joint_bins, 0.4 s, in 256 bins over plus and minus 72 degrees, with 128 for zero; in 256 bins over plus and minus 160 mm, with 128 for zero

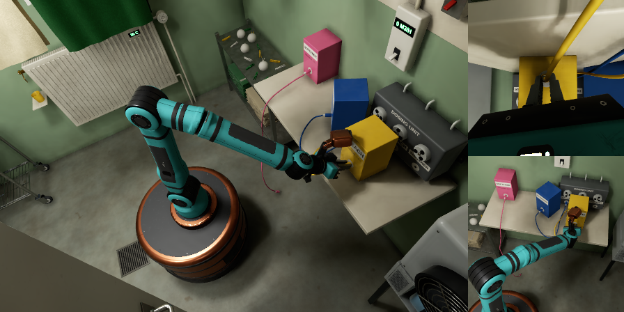R joints 23 3 120 85 26 -115, 769 -192 856, 85 11 -52, -25 95 -20, 14. Base. Camera 434 -787 1888, -6 59 -80, 97 -15 -19

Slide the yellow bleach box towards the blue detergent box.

127 128 129 134 125 119 0 128 128 128
